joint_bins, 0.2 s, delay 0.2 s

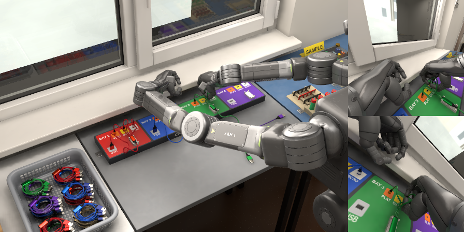R joints 76 -5 -87 52 29 -63 72, 652 77 49, 14 -2 -99, 99 -1 14, 0, tips 17 37 106, 19 53 108, 7 45 63, -10 43 56, -22 41 51. L joints 68 19 -35 24 109 -64 -44, 687 167 101, -7 -72 -69, -86 40 -32, 5, tips 18 -32 107, 18 -62 108, 6 -44 74, -10 -40 66, -21 -39 60. Torso joints 244. Base. Camera -456 890 1160, 64 -39 -67, -52 -86 0

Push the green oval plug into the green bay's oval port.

127 128 129 128 127 129 130 0 128 128 128 128 128 128 128 128 128 128 128 128 128 128 128 128 128 128 128 128 128 128 14 128 128 128 128 128 128 128 128 128 128 128 128 128 128 128 128 128 128 128
